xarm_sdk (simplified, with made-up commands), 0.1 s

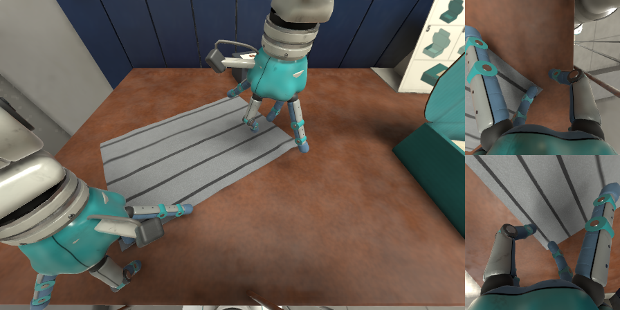R 389 -59 89, 9 5 -99, 68 -73 3, 30, tips 0 -22 123, 94 0 111, 0 22 123, -90 0 114. L 181 150 20, -14 -9 -99, -80 -58 16, 30, tips 0 22 123, 96 0 109, 0 -22 123, -96 0 109. Base. Head 0 52. Camera 152 0 287, 62 0 -79, 0 -100 0
right.set_servo_cartesian([388.5, -59.3, 89.5, 178.4, -5.6, 43.0])
right.set_gripper_position(203)
right.move_thumb(0.0, -21.7, 123.0)
right.move_index(93.6, 0.0, 110.8)
right.move_middle(0.0, 21.9, 123.2)
right.move_ring(-90.0, 0.0, 113.8)
left.set_servo_cartesian([181.2, 150.3, 20.3, 170.6, 0.5, -54.1])
left.set_gripper_position(203)
left.move_thumb(0.0, 21.8, 123.1)
left.move_index(95.9, 0.0, 108.9)
left.move_middle(0.0, -21.8, 123.4)
left.move_ring(-96.0, 0.0, 108.7)
base.move(0.0, 0.0, 0.0)
head.move(0.1, 51.9)

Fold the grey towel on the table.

right.set_servo_cartesian([385.3, -53.3, 89.2, 178.4, -5.5, 42.5])
right.set_gripper_position(205)
right.move_thumb(0.0, -21.9, 122.8)
right.move_index(96.9, 0.0, 107.6)
right.move_middle(0.0, 21.8, 123.2)
right.move_ring(-93.7, 0.0, 110.5)
left.set_servo_cartesian([179.9, 149.3, 20.2, 170.6, 0.5, -54.1])
left.set_gripper_position(202)
left.move_thumb(0.0, 21.6, 123.1)
left.move_index(96.8, 0.0, 108.0)
left.move_middle(0.0, -21.7, 123.4)
left.move_ring(-96.1, 0.0, 108.5)
head.move(0.1, 51.8)
